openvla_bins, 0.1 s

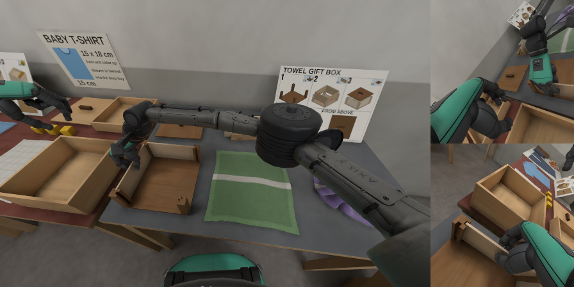R -275 80 488, 7 73 68, -100 1 9, 2, tips 16 39 123, 21 57 123, 4 56 121, -10 40 66, -21 39 59. L -436 -63 395, 15 56 81, -71 63 -30, 32, tips 15 -23 124, 24 -71 126, 6 -70 125, -10 -40 66, -21 -39 59. Base. Head -3 40. Camera 488, 1 -67 -74

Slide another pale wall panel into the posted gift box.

128 127 127 128 128 128 6 128 125 128 128 130 128 128 130 128 128 128 128 128 128 128 128 128 128 128 128 128 87 128 128 128 128 128 128 128 128 128 128 128 128 128 128 128 128 128 128 128 128
